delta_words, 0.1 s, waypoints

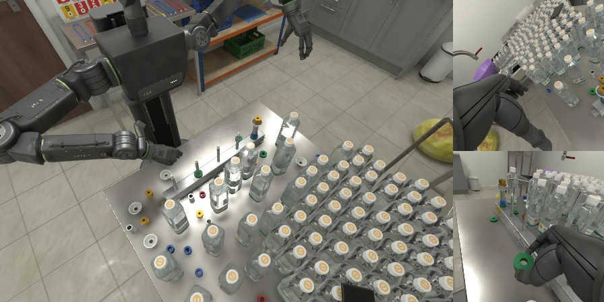R -175 696 470, 12 87 49, 97 0 -24, 17, tips 13 18 104, 12 59 105, 5 36 56, -9 34 50, -18 34 46. L 243 438 742, 0 100 0, -63 0 77, 81, tips 13 10 103, 18 -89 104, 3 -90 105, -11 -90 102, -24 -88 86. Base. Camera 823, 2 82 57, 100 -3 0

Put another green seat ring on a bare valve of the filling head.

R right 3 up 37 near 39 tipaway 0 close 15t501515497i502486496m500500498r500500499l500500500 L right 1 tipaway 0 B500500500
